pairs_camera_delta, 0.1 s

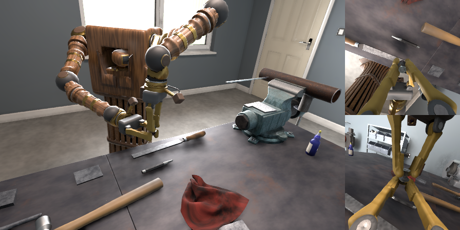R -69 65 658, 78 31 -55, -63 29 -72, 15. L -62 32 640, -10 91 40, -32 35 -88, 17. Camera 457, 6 -89 -45

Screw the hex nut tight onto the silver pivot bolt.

R: position x=-1 y=+1 z=+0 rotation rx=+0.0 ry=+0.2 rz=+0.0 grip=-15 | L: position x=+1 y=+1 z=+0 rotation rx=-4.0 ry=+36.1 rz=+15.9 grip=-2
